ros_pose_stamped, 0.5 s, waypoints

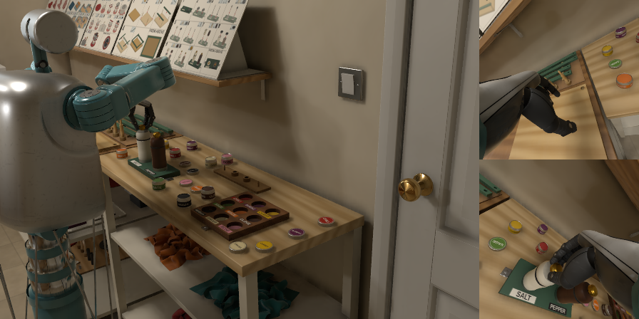R 484 70 157, 1 0 -100, 90 -44 1, 15, tips 14 27 124, 24 54 125, 6 60 126. L 428 400 174, 1 -10 -100, -99 -10 0, 43, tips 15 -7 125, 15 -86 125, 6 -44 74. Base. Camera -678 -1354 656, 73 60 -34, 63 -78 -4
right_pose: {position: {x: 0.4843, y: 0.0696, z: 0.1575}, orientation: {x: 0.849, y: 0.528, z: 0.003, w: 0.004}}
right_gripper: {position: 0.0153}
right_thumb: {thumb_x: 0.0138, thumb_y: 0.0265, thumb_z: 0.1236}
right_index: {index_x: 0.0241, index_y: 0.0540, index_z: 0.1251}
right_middle: {middle_x: 0.0062, middle_y: 0.0596, middle_z: 0.1262}
left_pose: {position: {x: 0.4283, y: 0.3995, z: 0.1743}, orientation: {x: 0.741, y: -0.670, z: 0.037, w: 0.032}}
left_gripper: {position: 0.0431}
left_thumb: {thumb_x: 0.0149, thumb_y: -0.0067, thumb_z: 0.1246}
left_index: {index_x: 0.0148, index_y: -0.0860, index_z: 0.1252}
left_middle: {middle_x: 0.0065, middle_y: -0.0436, middle_z: 0.0744}
base: {forward: 0.0000, left: 0.0000, turn_left: 0.000}

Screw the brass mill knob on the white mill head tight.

right_pose: {position: {x: 0.4810, y: 0.0723, z: 0.1585}, orientation: {x: 0.898, y: 0.441, z: 0.001, w: -0.001}}
right_gripper: {position: 0.0007}
right_thumb: {thumb_x: 0.0174, thumb_y: 0.0417, thumb_z: 0.1196}
right_index: {index_x: 0.0222, index_y: 0.0463, index_z: 0.1222}
right_middle: {middle_x: 0.0060, middle_y: 0.0466, middle_z: 0.1202}
left_pose: {position: {x: 0.4277, y: 0.4002, z: 0.1741}, orientation: {x: 0.741, y: -0.670, z: 0.037, w: 0.032}}
left_gripper: {position: 0.0433}
left_thumb: {thumb_x: 0.0149, thumb_y: -0.0068, thumb_z: 0.1247}
left_index: {index_x: 0.0148, index_y: -0.0862, index_z: 0.1252}
left_middle: {middle_x: 0.0065, middle_y: -0.0436, middle_z: 0.0745}
base: {forward: -0.0001, left: 0.0003, turn_left: 0.001}
